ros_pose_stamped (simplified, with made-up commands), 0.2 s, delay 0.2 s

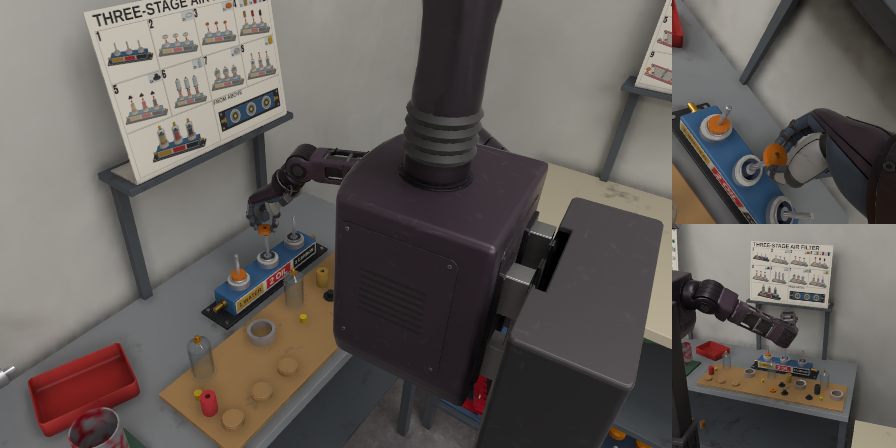R 546 -333 161, 0 0 -100, 98 18 0, 25, tips 13 19 104, 20 57 105, 6 56 105, -8 37 47, -18 35 43. Base. Camera -91 410 852, 42 -70 -58, -85 -53 2
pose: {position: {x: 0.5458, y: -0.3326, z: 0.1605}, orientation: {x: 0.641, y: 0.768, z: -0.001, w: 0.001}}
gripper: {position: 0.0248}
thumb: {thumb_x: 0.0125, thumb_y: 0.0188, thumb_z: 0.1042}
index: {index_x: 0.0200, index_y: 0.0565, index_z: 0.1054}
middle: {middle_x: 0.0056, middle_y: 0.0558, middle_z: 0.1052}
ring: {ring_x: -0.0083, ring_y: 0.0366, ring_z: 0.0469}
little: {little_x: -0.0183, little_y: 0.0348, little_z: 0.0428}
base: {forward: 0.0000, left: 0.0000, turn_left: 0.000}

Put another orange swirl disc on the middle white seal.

pose: {position: {x: 0.5442, y: -0.3338, z: 0.1533}, orientation: {x: 0.641, y: 0.768, z: -0.001, w: 0.001}}
gripper: {position: 0.0098}
thumb: {thumb_x: 0.0133, thumb_y: 0.0301, thumb_z: 0.1016}
index: {index_x: 0.0189, index_y: 0.0498, index_z: 0.1038}
middle: {middle_x: 0.0056, middle_y: 0.0514, middle_z: 0.1039}
ring: {ring_x: -0.0083, ring_y: 0.0368, ring_z: 0.0466}
little: {little_x: -0.0181, little_y: 0.0348, little_z: 0.0429}
base: {forward: 0.0001, left: 0.0000, turn_left: 0.000}
